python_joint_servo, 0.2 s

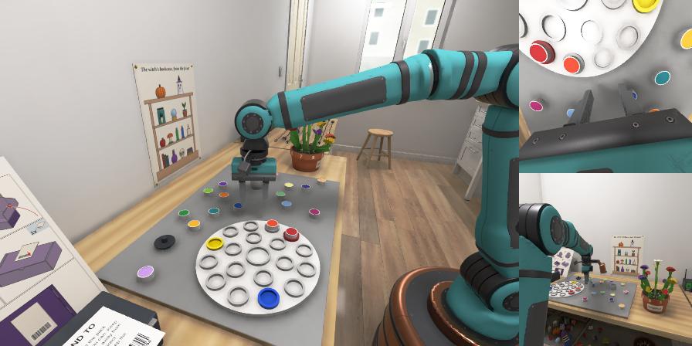R joints -27 15 91 0 74 87, 713 339 70, -1 0 -100, 86 51 -1, 46. Camera 414 820 417, 46 -78 -42, -86 -52 2
arm.servo_j([-0.479, 0.254, 1.593, 0.001, 1.296, 1.516])
arm.gripper.move(0.046)

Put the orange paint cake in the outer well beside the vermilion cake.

arm.servo_j([-0.427, 0.329, 1.488, -0.005, 1.322, 1.535])
